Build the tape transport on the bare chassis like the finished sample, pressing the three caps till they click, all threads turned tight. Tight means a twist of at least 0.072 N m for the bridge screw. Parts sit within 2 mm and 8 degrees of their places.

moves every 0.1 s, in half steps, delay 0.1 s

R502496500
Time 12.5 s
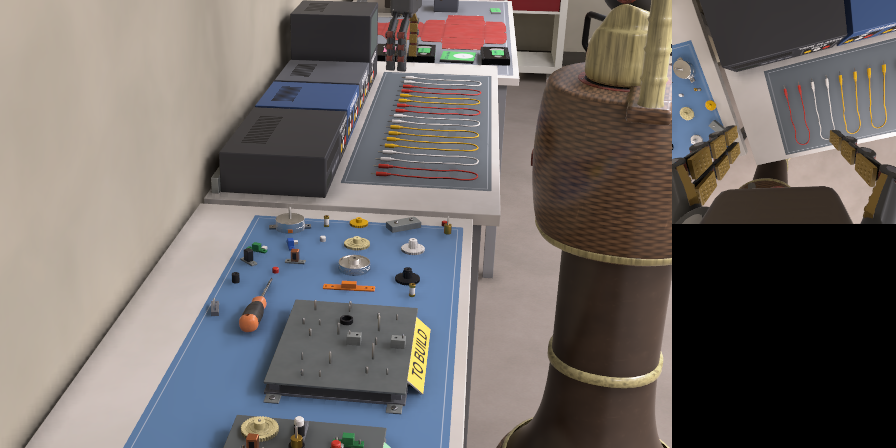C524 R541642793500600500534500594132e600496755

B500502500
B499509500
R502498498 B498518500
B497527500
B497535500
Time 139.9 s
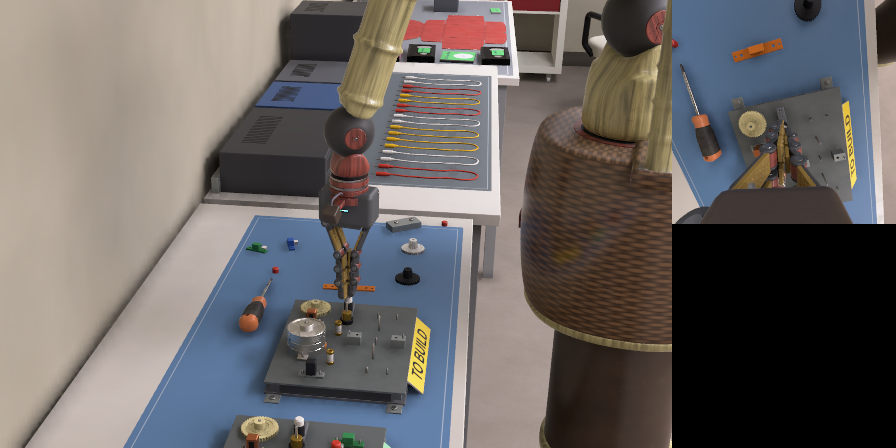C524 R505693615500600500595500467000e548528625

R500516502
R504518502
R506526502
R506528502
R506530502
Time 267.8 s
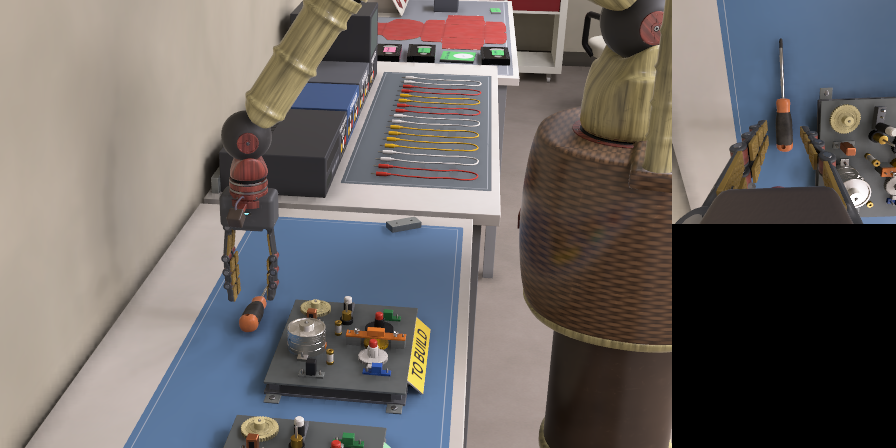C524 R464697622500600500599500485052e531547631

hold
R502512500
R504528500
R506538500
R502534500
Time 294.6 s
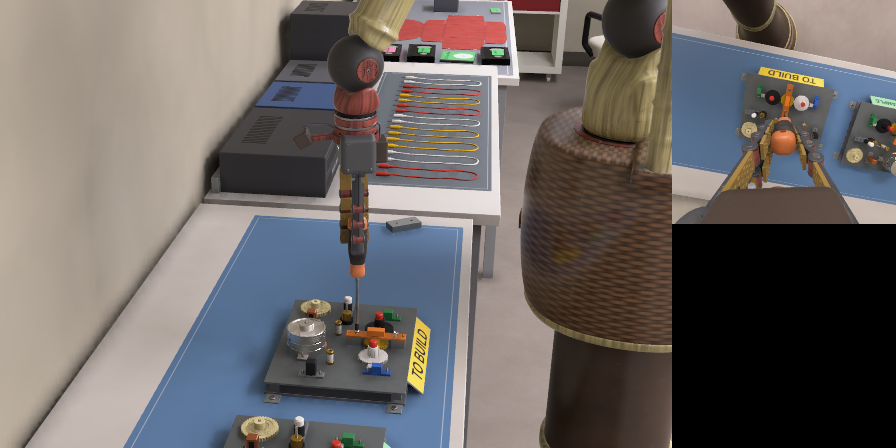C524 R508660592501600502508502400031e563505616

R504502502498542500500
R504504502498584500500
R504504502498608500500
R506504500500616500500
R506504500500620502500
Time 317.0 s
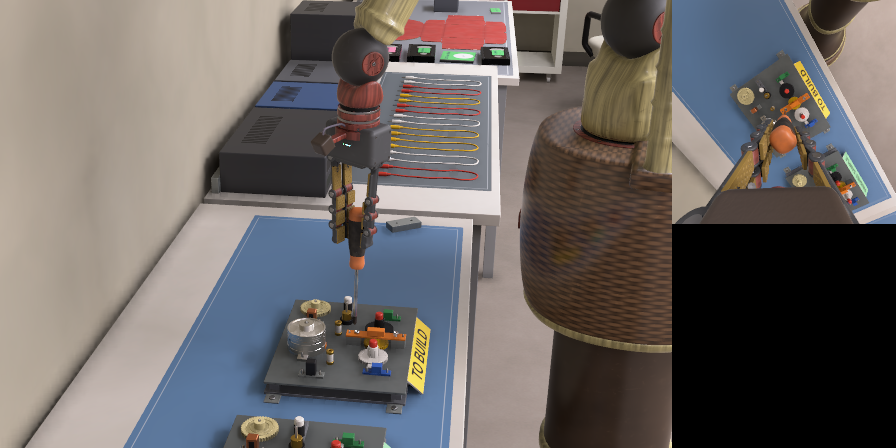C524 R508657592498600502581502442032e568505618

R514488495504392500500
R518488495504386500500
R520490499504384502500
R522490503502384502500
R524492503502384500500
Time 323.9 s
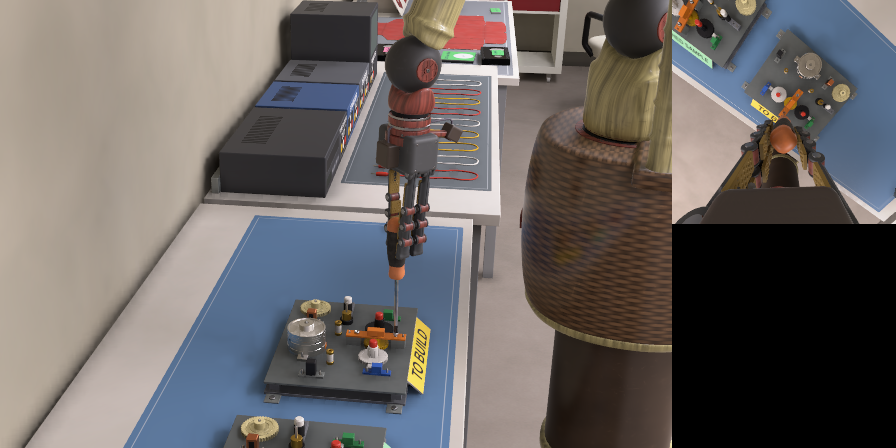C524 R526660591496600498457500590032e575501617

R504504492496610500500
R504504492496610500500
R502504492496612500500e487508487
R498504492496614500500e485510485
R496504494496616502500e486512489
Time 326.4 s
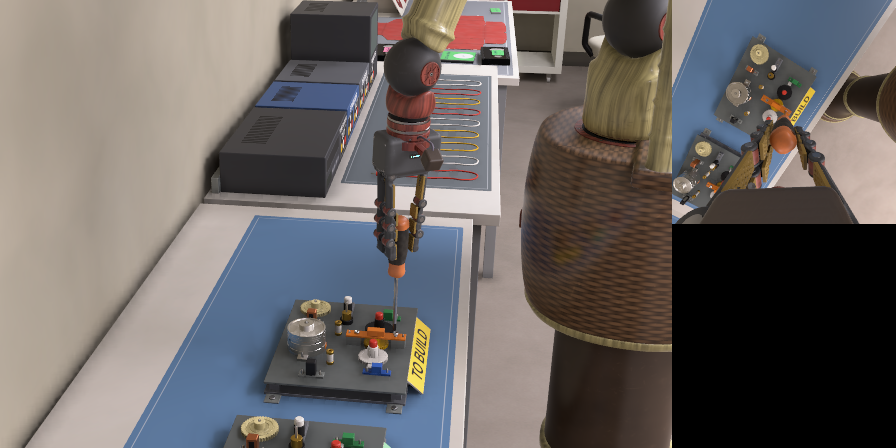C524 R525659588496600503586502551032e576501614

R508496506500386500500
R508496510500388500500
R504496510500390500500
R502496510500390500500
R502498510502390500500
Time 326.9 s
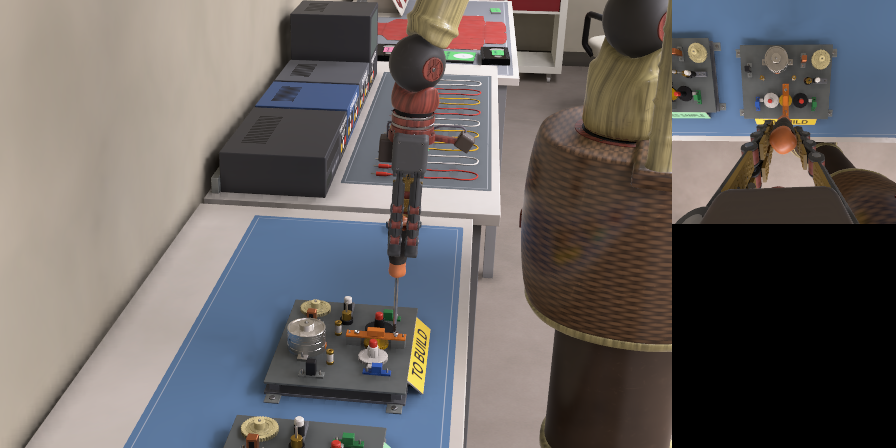C524 R526659590496600498501502600032e576500617

R500496510500390500500
R498496508500392500500
R498496506500390502500
R498498506500386502500
R496496506500384500500
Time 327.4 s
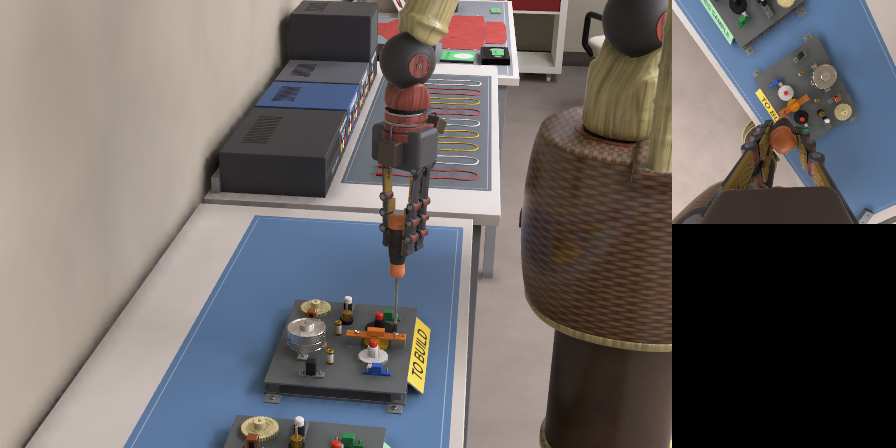C524 R525659591499600496417502555032e575500618

R494496504500386500500
R494496502500386502500
R496496500500386502500
R496496498500394502500
R496496496500410500500
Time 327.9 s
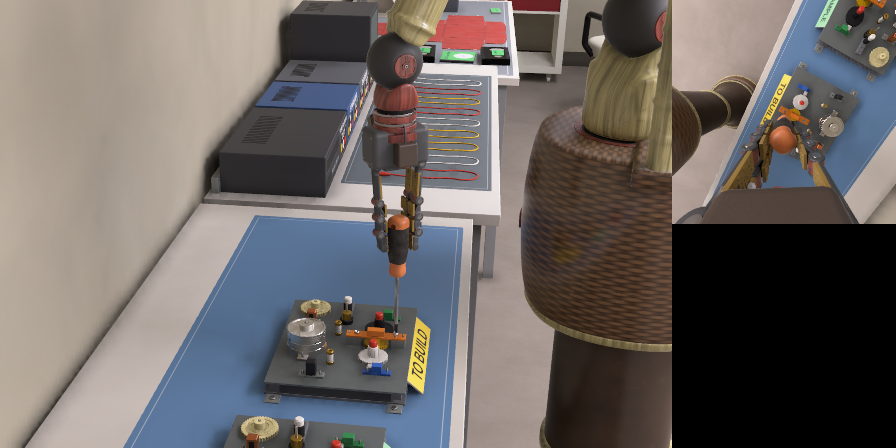C524 R523660592503600497411502455032e573502619

R500496498500440500500
hold
hold
R504498502500500500500
R502498504
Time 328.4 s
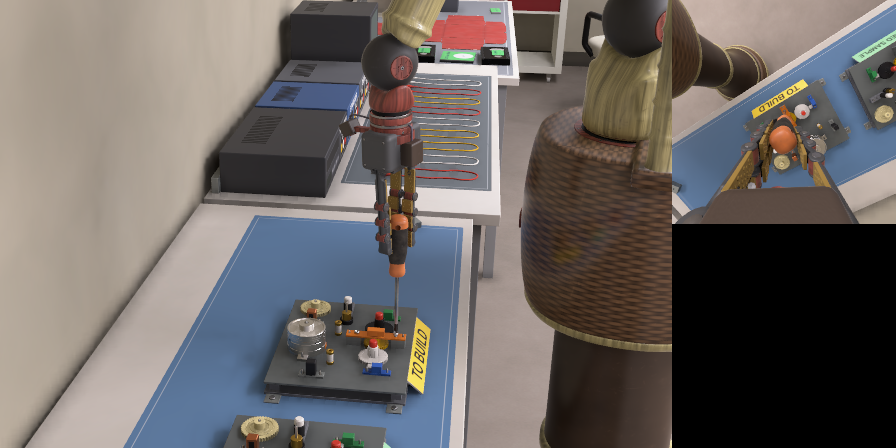C524 R523659591504600499439502421032e572503618

R502500502
R502502502
R504504500
R504504502500506500500
R506504504500542500500
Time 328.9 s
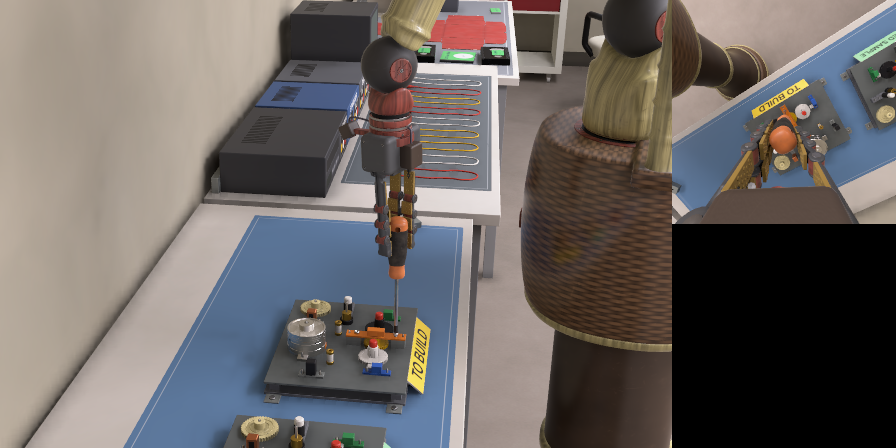C524 R522661591505600499439502421032e571504617

R510504506500582500500
R512504507500608502500
R514504505500618500500
R514504503500622500500
R514504501500622500500
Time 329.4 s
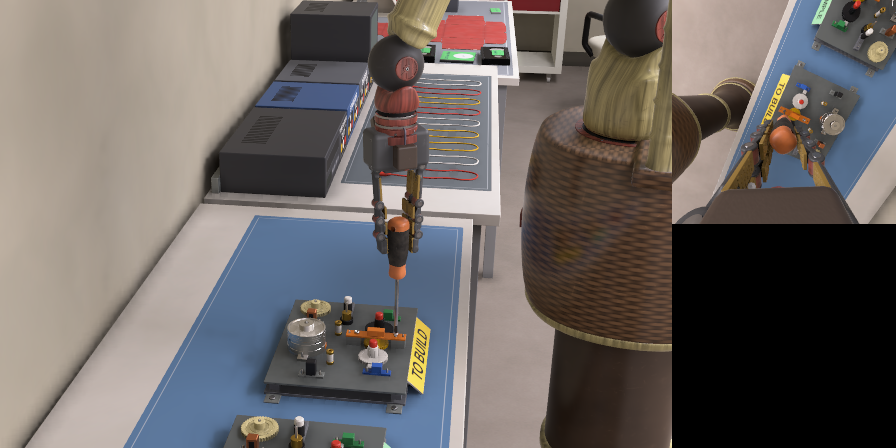C524 R524661592502600496402501480032e573503619

R512504499500620500500
R512504497498616500500
R510504496498610500500
R510504494498608498500
R510504492498608498500
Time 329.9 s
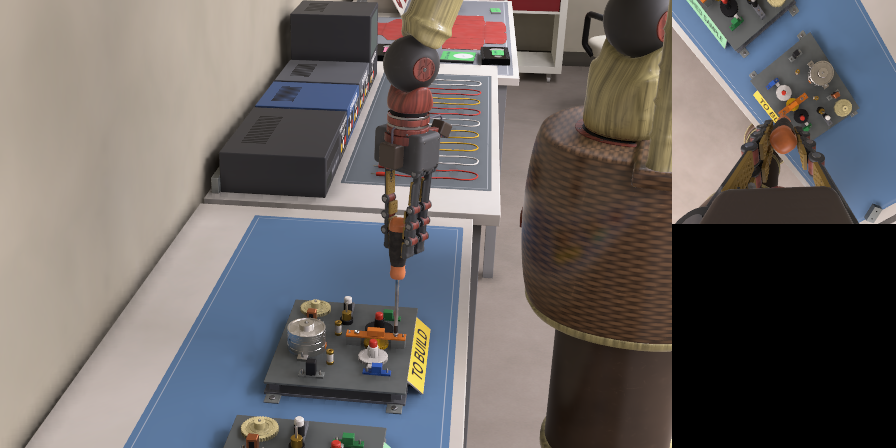C524 R526661592497600496434501575032e575501618

R508504492498608500500
R506504492498608500500
R504504492496610500500
R504504492496612500500
R500504492496614500500
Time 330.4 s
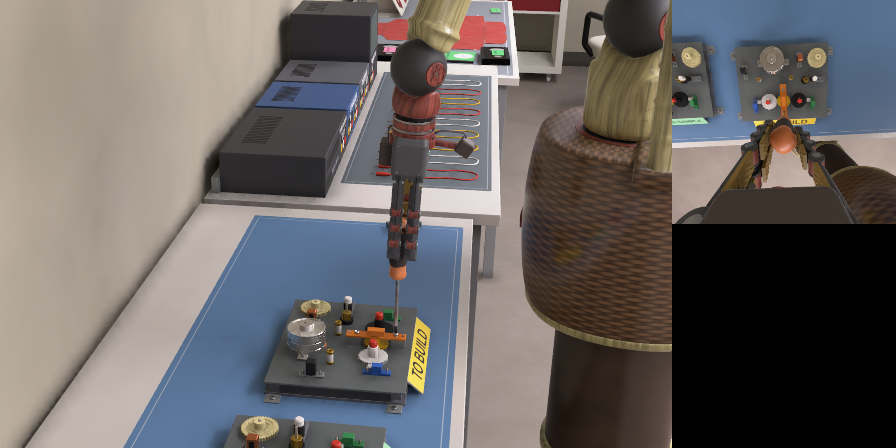C524 R526661589495600501526500597032e576501615

R498504494496616500500
R496504496496618502500
R496504496498622502500
R496504498498624502500
R494504502498624504500
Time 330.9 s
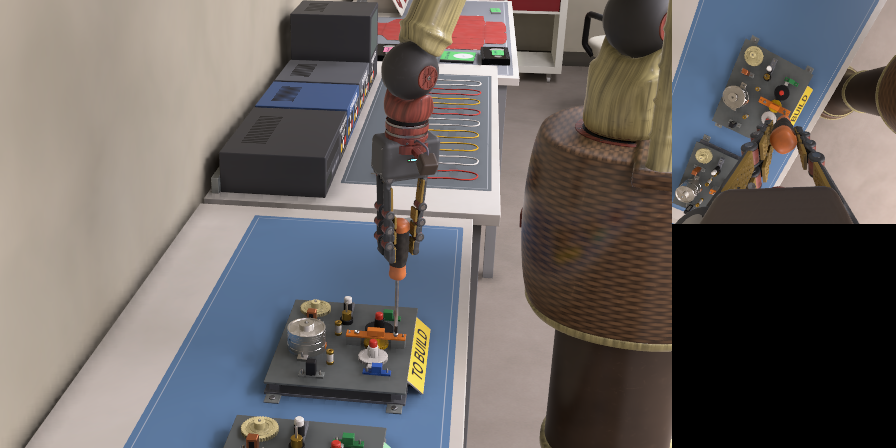C524 R525661588499600505597500525032e574503613

R496504506498620504500
R496502508500614502500
R498502506500576502500
hold
hold
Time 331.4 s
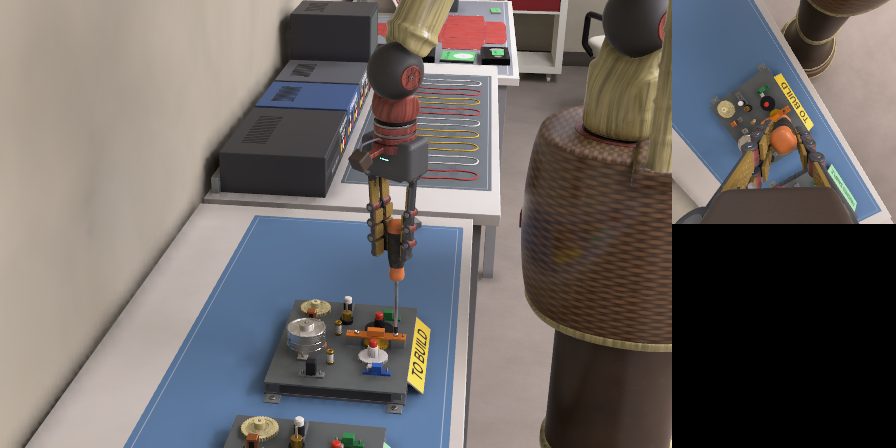C524 R523661588502600504575501434032e572505614

hold
R504494502
R504488502500494500500
R506486500500464500500
R508490498500428500500
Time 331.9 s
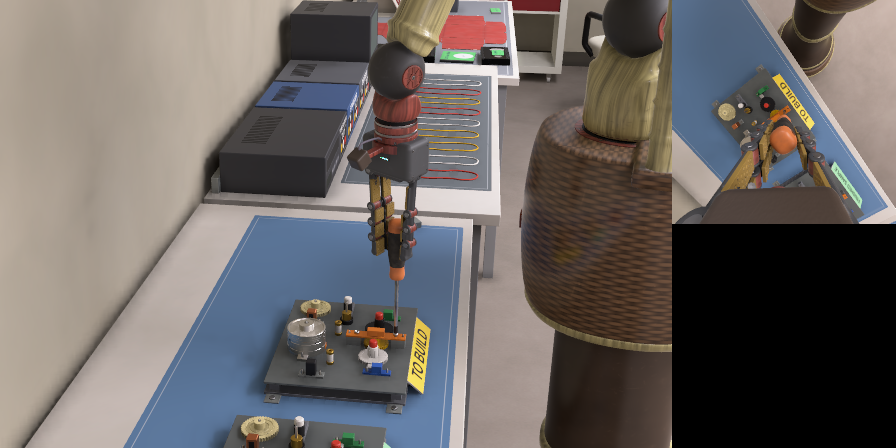C524 R523660588502600504574501433032e573504614

R512494499500402500500
R512496499500392500500
R512496501500388500500
R512496503500386500500
R512496505500386500500
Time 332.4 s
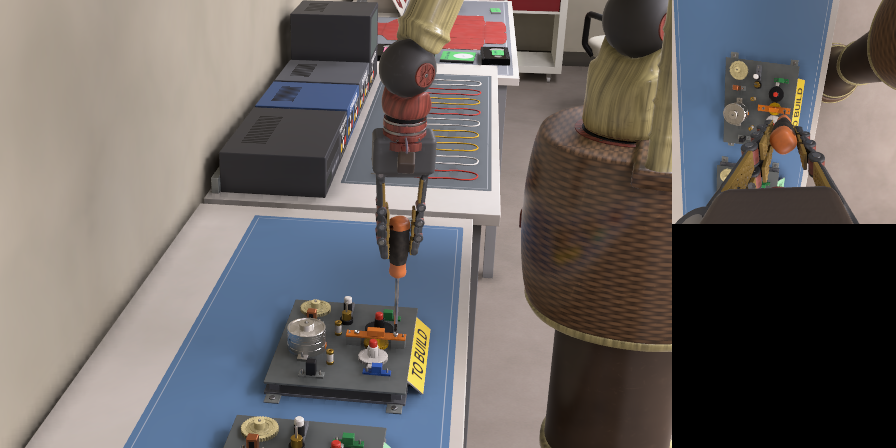C524 R525660587498600504599501512032e575502614

R512496507500386500500
R510496508500386500500
R508496510500386500500
R506496510500388500500
R504496510500390500500
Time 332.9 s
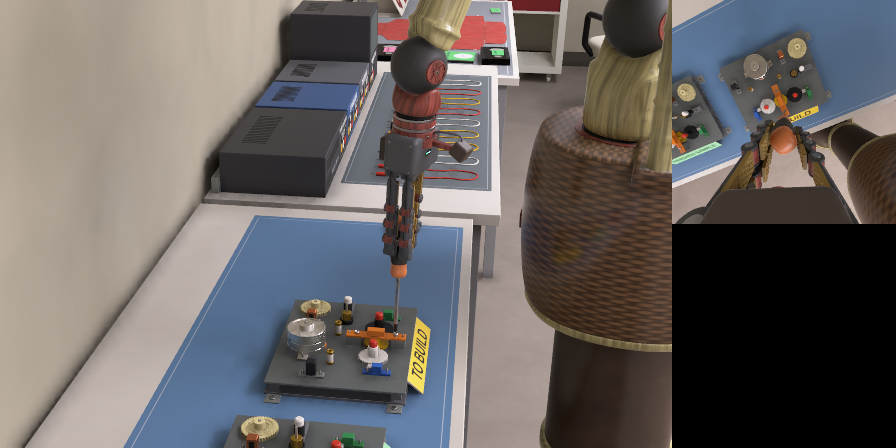C524 R527660589495600500540501592032e577501616

R502496510500390500500
R500496510500390500500
R500498510500390500500
R498496510500390500500
R496496508500390502500
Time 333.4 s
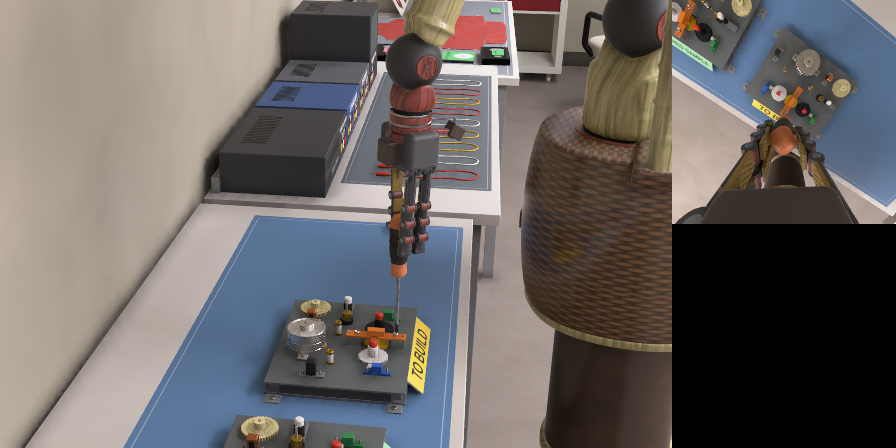C524 R527660591498600496444502583032e576500618

R496496506500388502500
R496496504500386502500
R492496504500384500500
R494496502500384500500
R494498498500386502500
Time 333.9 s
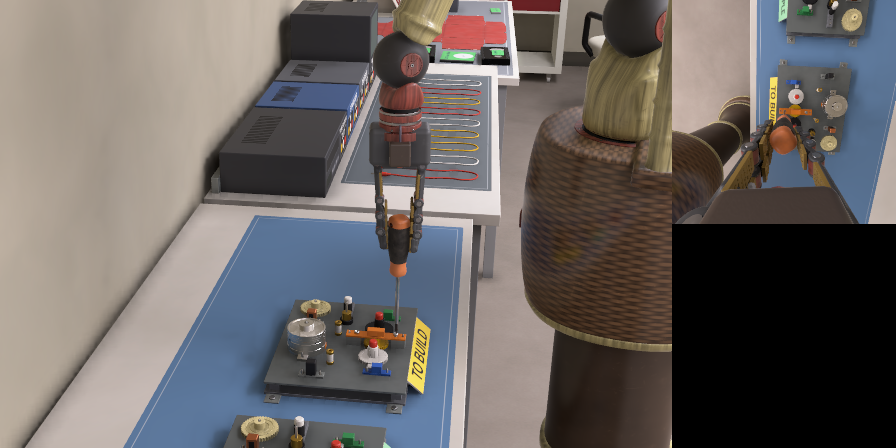C524 R524659592502600496400502495032e574502619

R496498498500396502500
R498496496500410502500
R500494498500440500500
R502496500500474500500
hold
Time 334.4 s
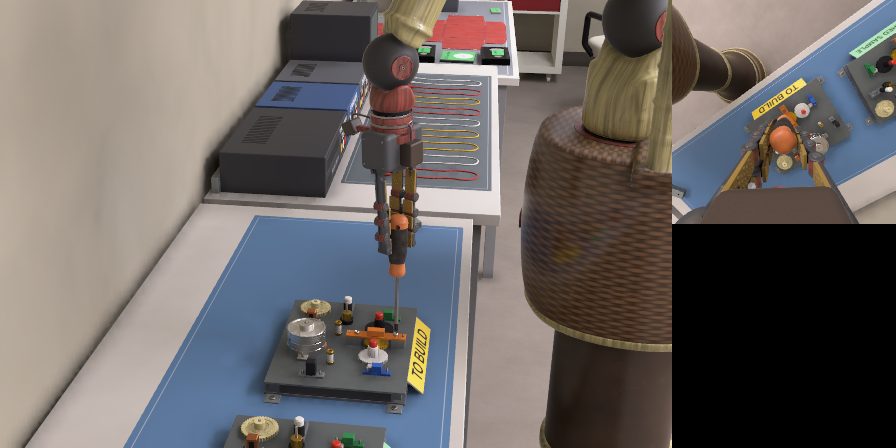C524 R523660591504600499437502422032e573503618

hold
hold
R500496502
R500498502
hold
hold
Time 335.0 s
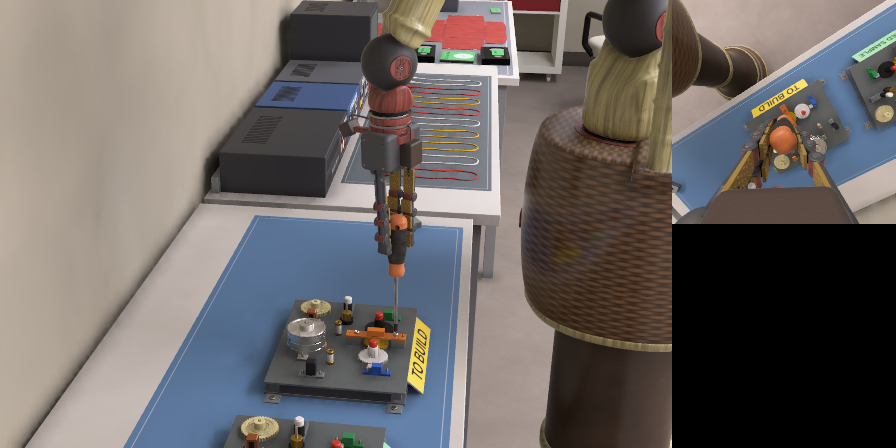C524 R522660592504600499439502421032e572504618

R502498500
R502500500
R502504502
R504506502500506500500
R506504504500542500500
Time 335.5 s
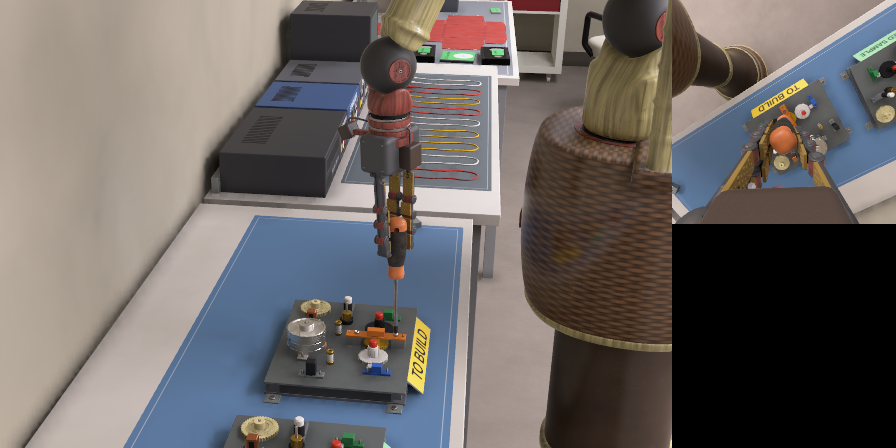C524 R522661592505600499439502421032e572504618

R508502506500580500500
R512502509500606500500
R514502507500618500500
R514502503500624500500
R514502501500622500500
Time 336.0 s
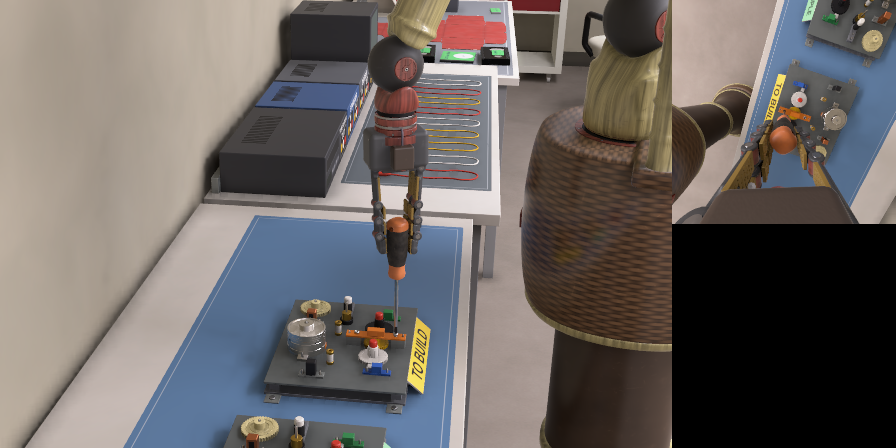C524 R524661593502600496400502491032e573503619

R512502499500618500500
R512502497500614500500
R512502497498612500500
R510502494498610500500
R510502494498608500500
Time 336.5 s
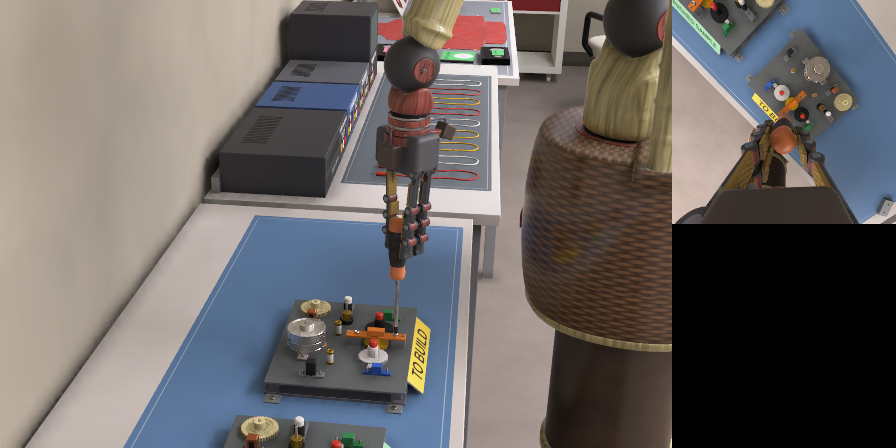C524 R526661592497600496442501582032e575501618

R508502492498606500500
R506502492498606500500
R504502490498608500500
R502502490496608500500
R500502492496610500500
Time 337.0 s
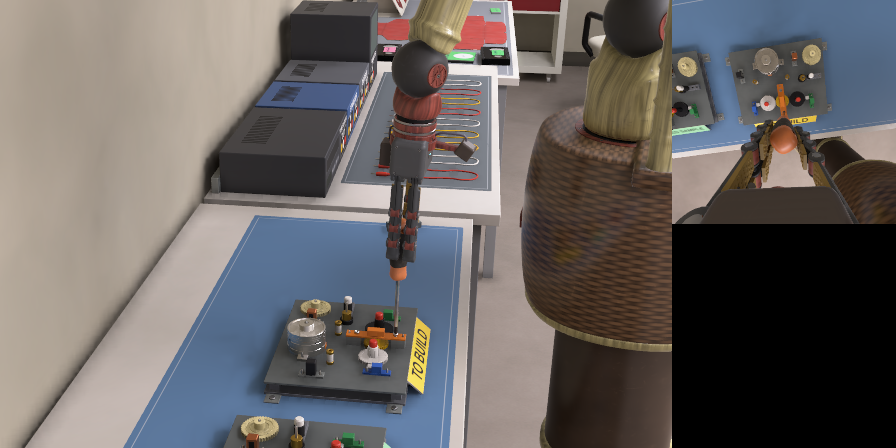C524 R527661589495600502535500594032e576501615

R498500492496614502500
R496500494496618502500
R494500494496622502500
R492502498498624504500
R492502500498624504500
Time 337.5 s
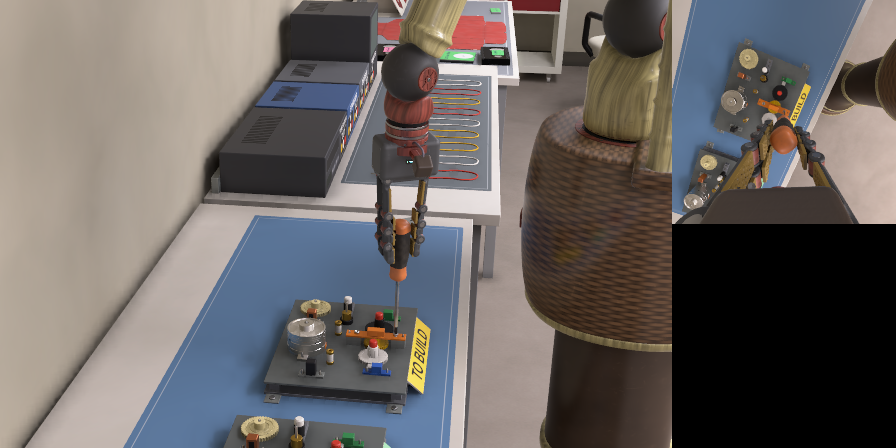C524 R525661588499600505599500516032e575503613

R492502504498620504500
R494502506500616504500
R496502506500580504500
R500502504500534502500
hold
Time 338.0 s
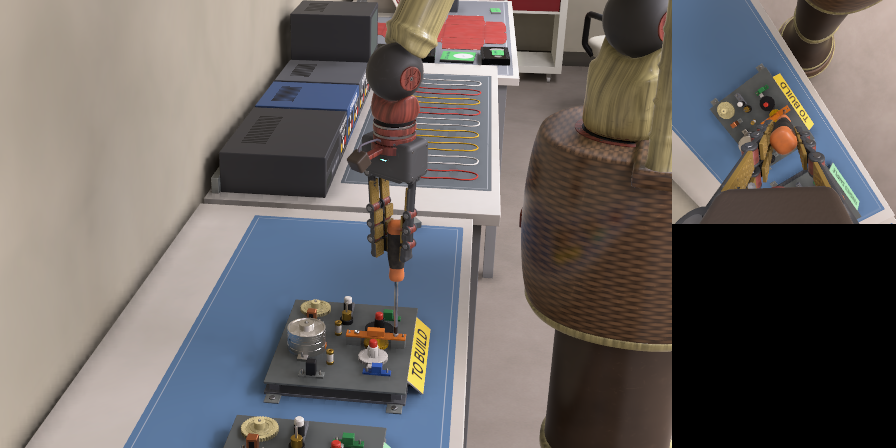C524 R523661588503600504574501433032e572505614

Re488496489
hold
R504502502502500502500
hold
hold
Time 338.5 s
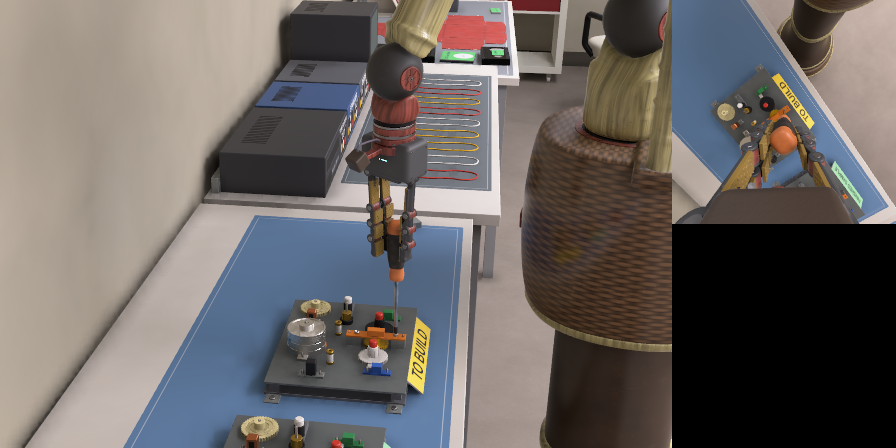C524 R523661588502600504573501432032e572505613

R504494504
R504488504500494502500
R506488502500464502500
R508490498502428502500
R514494499502402500500
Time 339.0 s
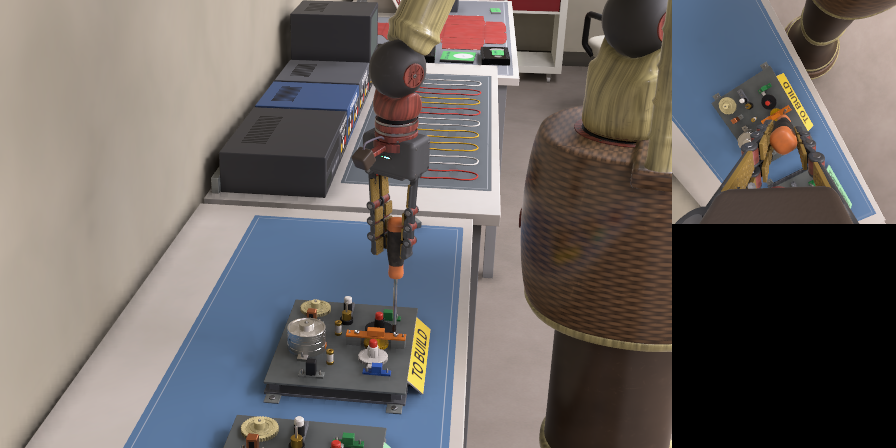C524 R523660588501600504584502446032e573504614

R514496499500392500500
R514498501500388500500
R512496505500386500500
R512496507500386500500
R510494508500386500500
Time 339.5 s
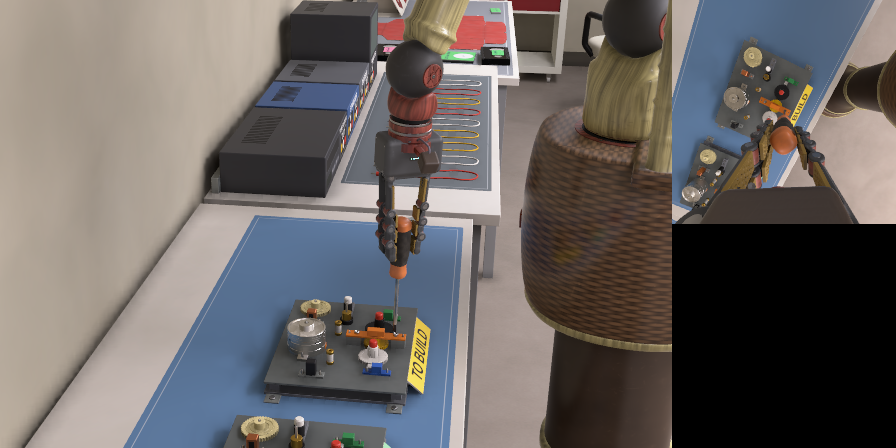C524 R526660588496600503591502542032e576502614

R510496510500388500500
R508496510502390500500
R506498510502392500500
R504496510500394500500
R502496510500396500500
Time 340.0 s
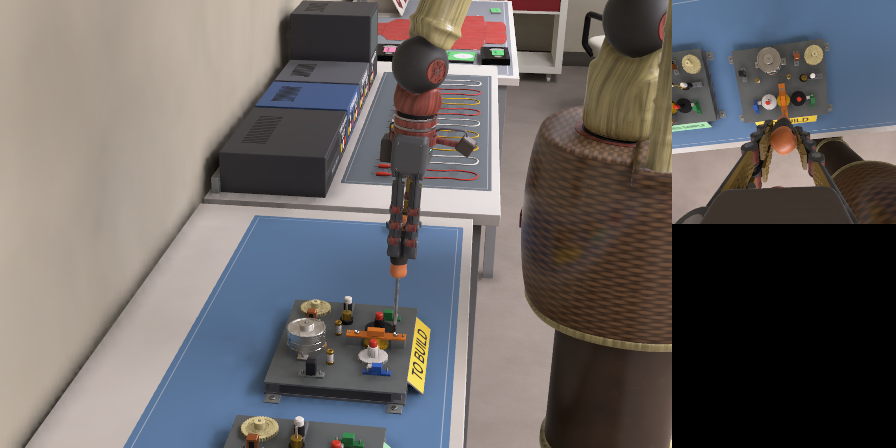C524 R527660590495600499513502599032e577500616

R500496510500396500500
R500496510502394500500
R498498510502392502500
R496498508500390502500
R494496506500388500500
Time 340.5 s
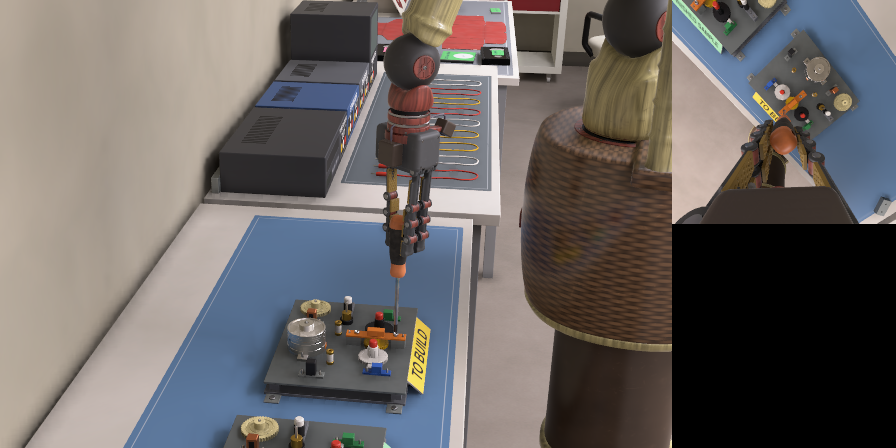C524 R526660592498600496426501567032e575500618

R492494504500386500500
R492496504500386500500
R492496500500386502500
R494496498500384502500
R496496496500390502500
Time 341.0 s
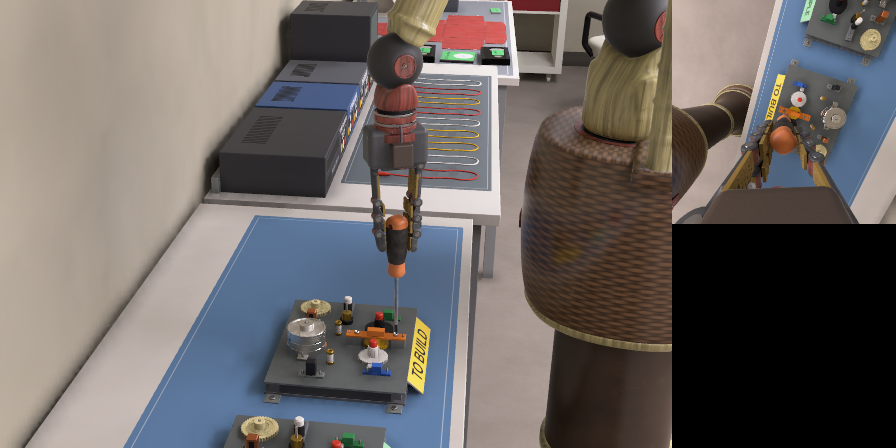C524 R523660592503600496404502471032e573502619

R498496496500406502500
R498496498500430502500
R500496500500464500500
hold
hold
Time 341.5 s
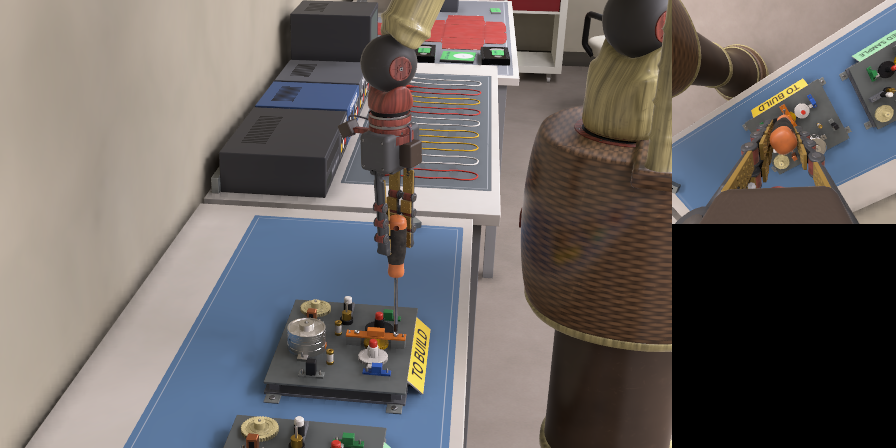C524 R522660592504600499440502420032e572503618

hold
R504498500
R504500498
R502502500
R502504502
R504506502500506500500
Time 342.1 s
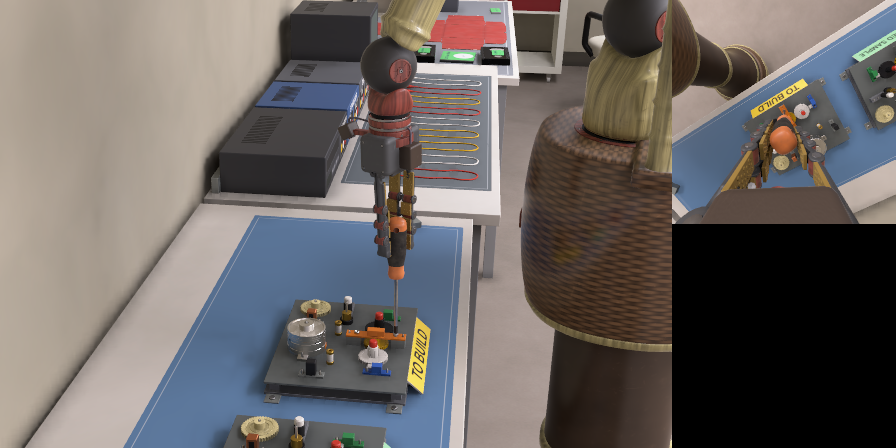C524 R522661591504600499439502421032e571504617

R506502504500542500500
R508502506500582500500
R512502509498608500500
R514502507498618500500
R514502503500622500500
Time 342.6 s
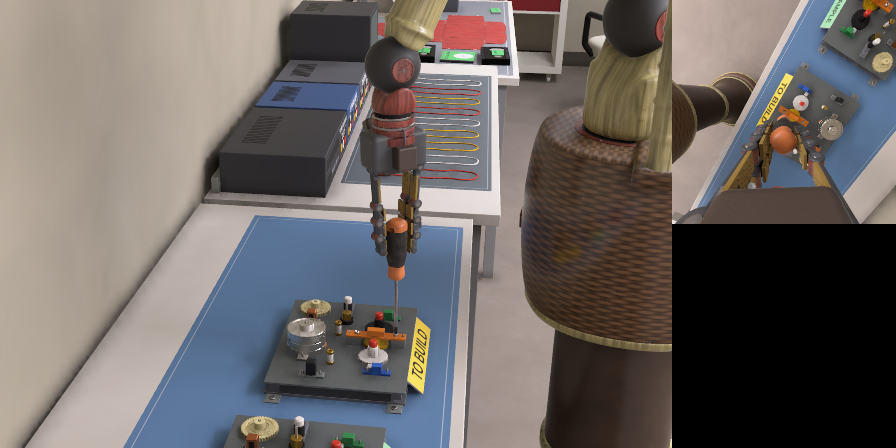C524 R523661593503600496405501469032e572504618

R514502501500622500500
R512502499500618500500
R512502499498614500500
R510502496498612500500
R510502496498610500500
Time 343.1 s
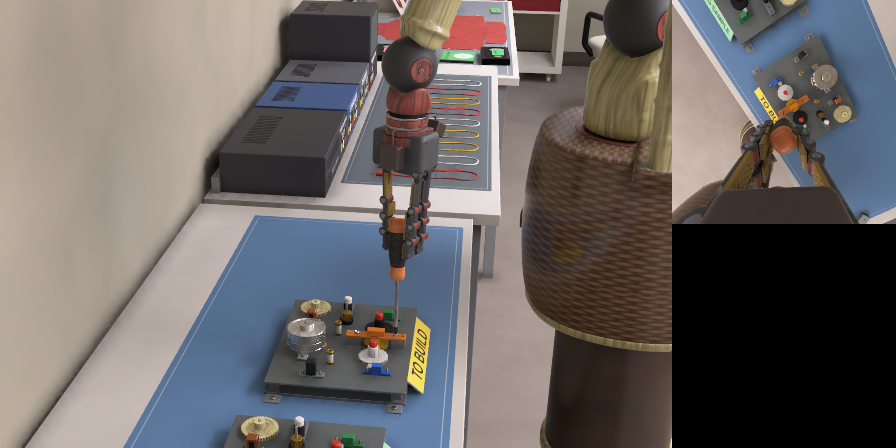C524 R526661592498600496427501568032e574502618

R510502494498608500500
R508502492498606500500
R506502492498606500500
R504502492496608500500
R502502492496608500500
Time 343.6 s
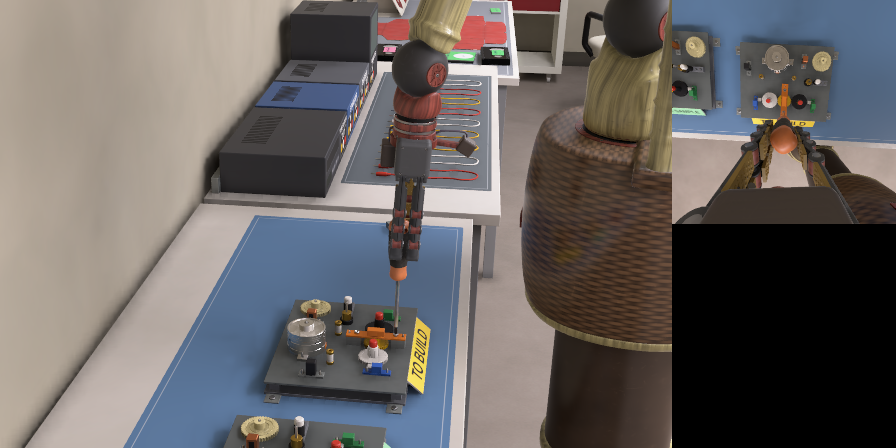C524 R527661590495600500515501599032e576501616

R500502492496610500500
R498502490496614502500
R496502492496620502500
R494502494496622502500
R492502498498622502500
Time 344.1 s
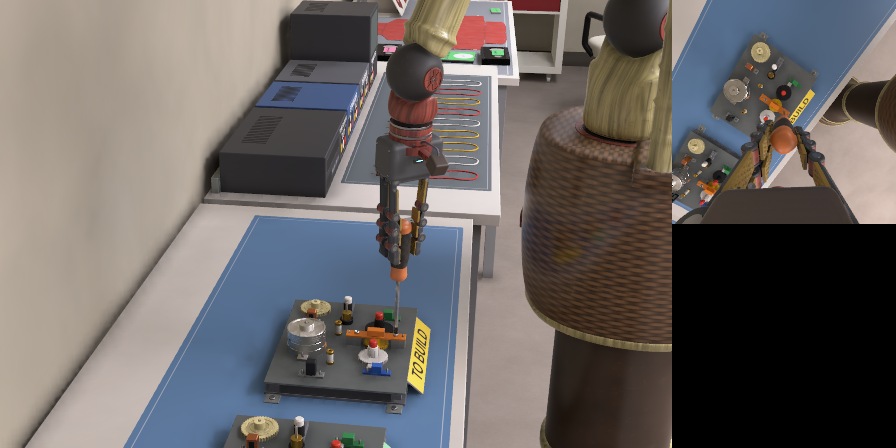C524 R526661588498600504593501537032e575503613

R492502500498622504500
R492502502498622504500
R494502506500616504500
R498502506500580504500
R500502504500536504500
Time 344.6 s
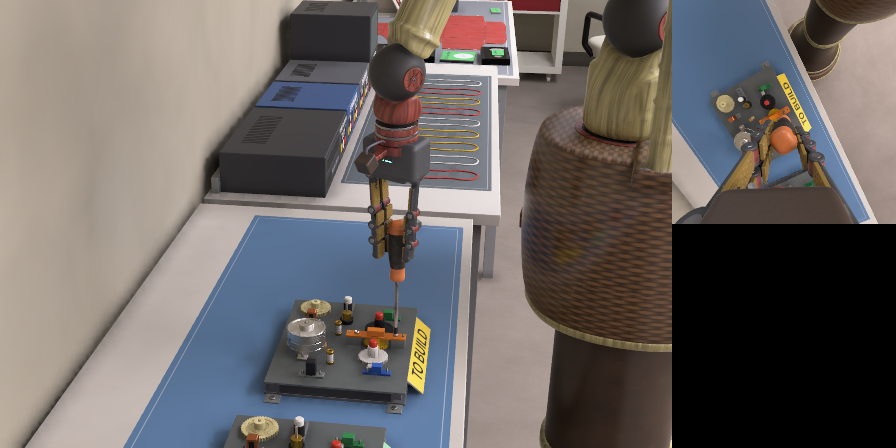C524 R523661588502600504578501438032e572505613

hold
hold
R504494502
R504488502502494502500
R506488500502462500500
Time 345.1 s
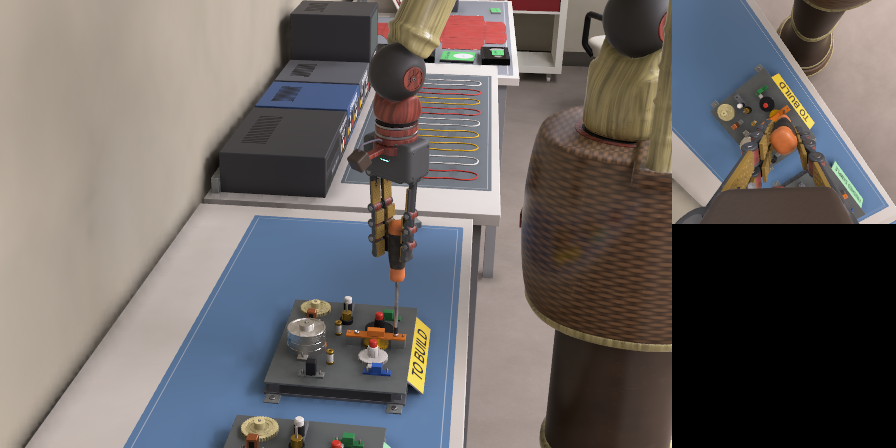C524 R523661588501600504573501432032e573505614

R508490498502426500500
R512494499500402500500
R512494501500392500500
R514496503500388500500
R512496505500386500500
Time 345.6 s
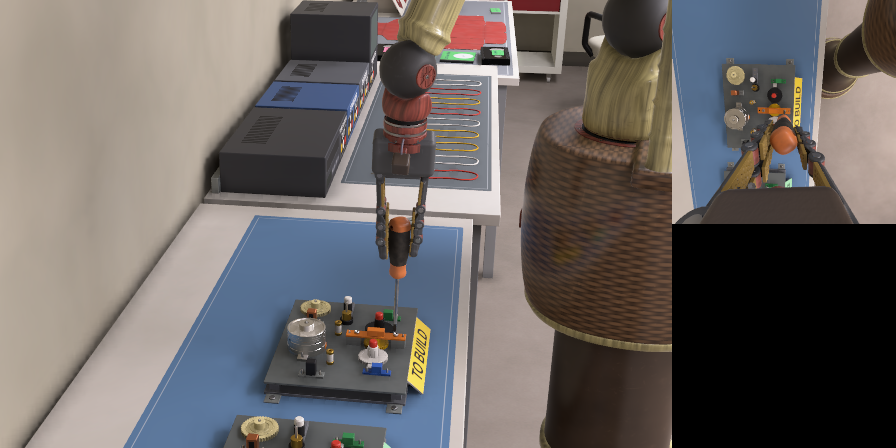C524 R525660587498600505600502501032e575503614

R512498509500386500500
R510496508500386500500
R510496510500388500500
R508496510500390500500
R506496510502394500500
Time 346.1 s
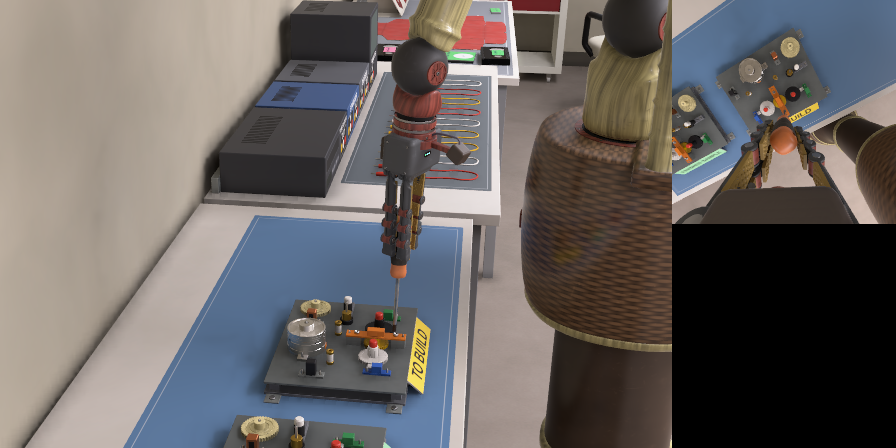C524 R527660589495600500550502587032e577501615

R502496510502396500500
R500496510500396500500
R500496510500396500500
R498496510500394502500
R498496508500392502500
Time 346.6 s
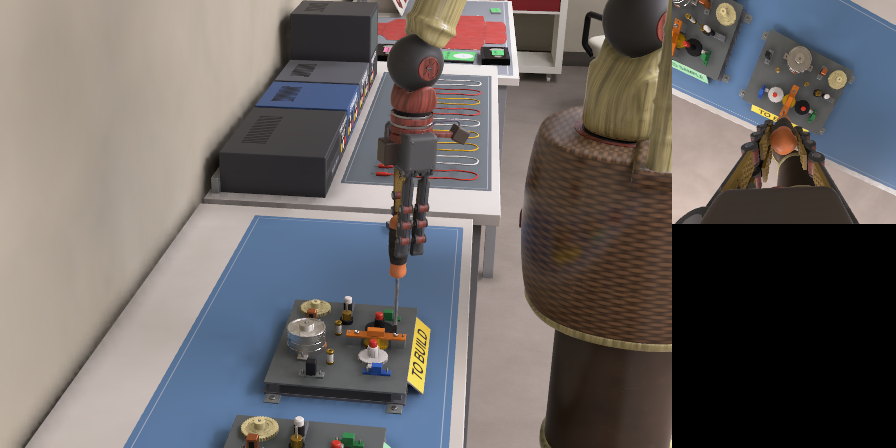C524 R527660591497600496458502591032e576500618

R496496508502390500500
R494496506502388500500
R492498504500386500500
R492498502500384502500
R494496500500384502500
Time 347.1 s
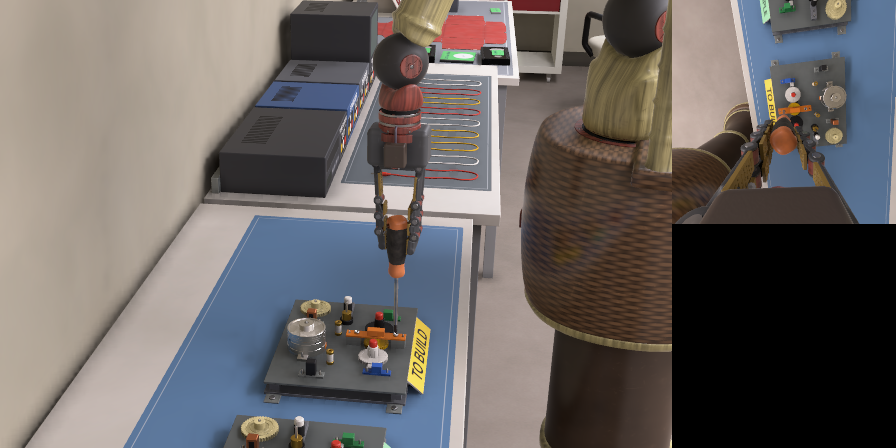C524 R524660593502600495401502512032e574502619

R494494498500386502500
R496496496500392500500
R496498494500404500500
R498496496500430500500
R500494498500466502500
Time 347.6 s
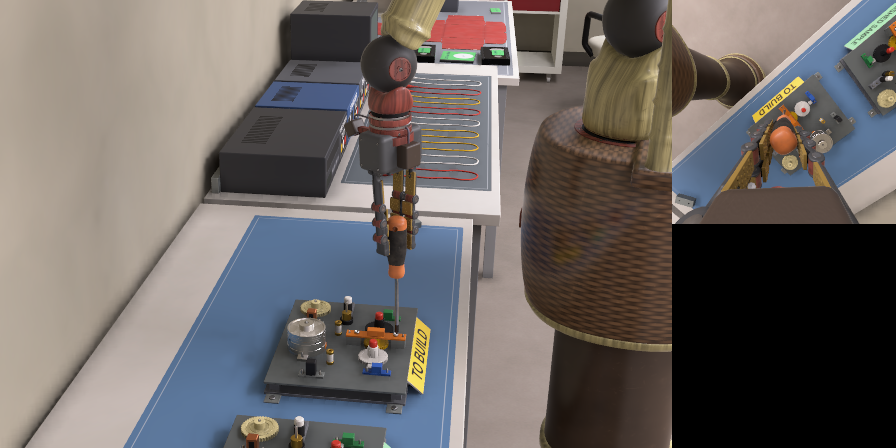C524 R522660591505600498433502426032e572504618

R504494502500490502500
R504496502
hold
hold
hold
